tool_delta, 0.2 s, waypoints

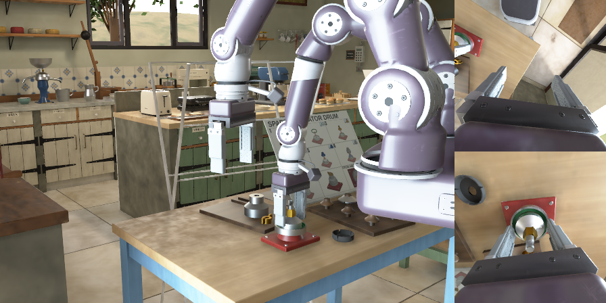R 159 410 1178, 0 100 -1, -74 0 -68, 68. L 10 204 921, 0 100 0, -55 0 -84, 94. Base. Camera 1315, 0 20 98, 100 1 0

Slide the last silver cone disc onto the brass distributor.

R500500481500500500500 L500500500500500500500
